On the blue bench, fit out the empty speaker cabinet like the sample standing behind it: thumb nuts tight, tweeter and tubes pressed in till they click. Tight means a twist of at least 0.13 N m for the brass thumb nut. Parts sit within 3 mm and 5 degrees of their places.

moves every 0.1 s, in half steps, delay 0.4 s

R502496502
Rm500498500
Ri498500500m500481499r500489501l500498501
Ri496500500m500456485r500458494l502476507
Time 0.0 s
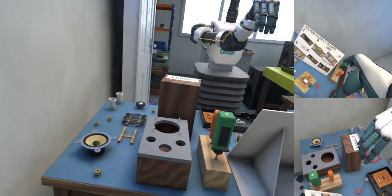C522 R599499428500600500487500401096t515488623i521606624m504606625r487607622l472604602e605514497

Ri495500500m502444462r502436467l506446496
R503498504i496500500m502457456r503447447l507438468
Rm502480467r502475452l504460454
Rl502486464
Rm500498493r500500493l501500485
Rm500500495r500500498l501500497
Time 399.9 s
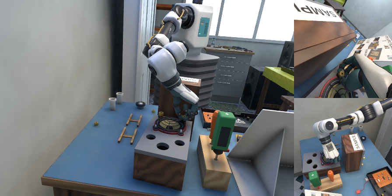C522 R538579411499600500600501502000t512540621i528557624m505551620r490541562l479539556e513531485

Rt510515494i498482493m503498498r500501497l500501498
R506496501498502500500t508510497i499483495m503501501l500501498
Rt505507498i497486496m501504502r500501498
Rt504505499i497488497m501505503l500501499
Rt503503499i497490497m501506503r500501499l500501499
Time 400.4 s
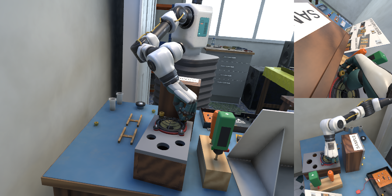C522 R538579411500600501595500468000t509542620i524563626m504549620r490541558l479539553e498532494

Rt502502499i498494498m500503501
Rt500501500i500499500m500500499r500499500l500499500
Rt500499500i500502500m500502500r500499501l500499501
Rt500497500i500504500m500504501
Rt501491501i499506499m500511502r500500502l501500502
Rt502488502i499504498m501516503r500498503
Rt504485503i499500499m501519504r500499506l501499505
Rt504485503m502518504r500499504
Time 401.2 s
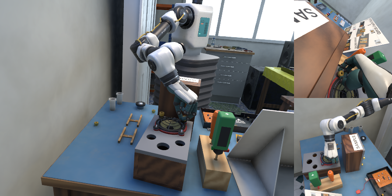C522 R538578411500600500594500467002t511540622i526564627m505549621r490541556l478541551e498532495

Rt504488503i499498500m501507502r500500503l500499503
Rt502492502i499498500m500498501r500500502l500500502
Rr500500502l500500502
Rt498498501i500499500m500495500r500500502
Rt497499500m500498500r500500502l500500502
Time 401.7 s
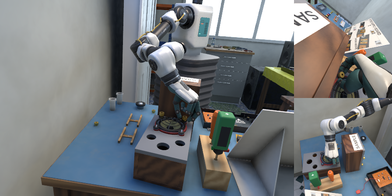C522 R539578412500600500594500467025t515528623i524568625m506569624r490540562l479539556e498532495

R500498502500496500500t496503500m500499500
R498498500500476500500t497508498i500497499m500497499l501500500
R500498500500452500500t497515497i499494499m500494498r500501498l501500498
R502498498498436500500t498520494i499491498m500491497r500500497
R502498500500434500500t495498500i500501500m500501500r500500501l500500501
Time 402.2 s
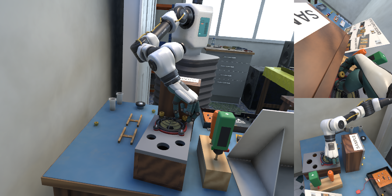C522 R539578412500600500594500467029t519522625i524566625m506566625r490540565l478539559e498532495

R500496502500452500500t496491502
R501494504500476500500t496489503m500505502r500500502
R499496504t495489503m500502501
Rt494489502
Rt494488502
